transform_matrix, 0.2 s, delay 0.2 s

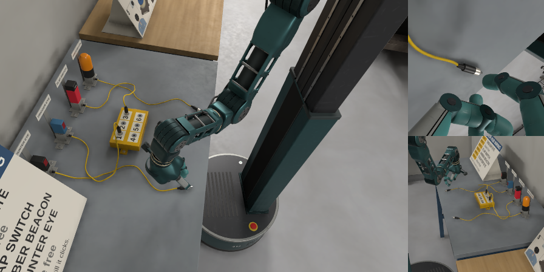R 340 253 60, -44 -6 -90, -89 -12 44, 28, tips 0 30 107, 16 9 153, -16 9 153. Base. Camera 409 663 856, -16 -58 -80, -99 10 12
matrix: 0.130 -0.890 -0.438 0.340 -0.992 -0.116 -0.059 0.253 0.002 0.442 -0.897 0.060; gripper: 0.028; thumb: 0.000 0.030 0.107; index: 0.016 0.009 0.153; middle: -0.016 0.009 0.153
base: 0.000 0.000 0.000

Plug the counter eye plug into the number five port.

matrix: 0.086 -0.897 -0.434 0.340 -0.996 -0.076 -0.041 0.253 0.004 0.435 -0.900 0.026; middle: -0.017 0.010 0.153
